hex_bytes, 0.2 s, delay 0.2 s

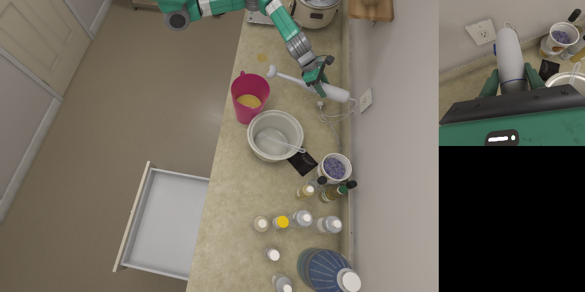R 403 826 564, 62 67 -40, -43 -14 -89, 53. Base. Camera 2014, -4 93 36, 100 4 0

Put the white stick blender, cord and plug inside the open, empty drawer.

97D85E65B80181482A9BD800800800
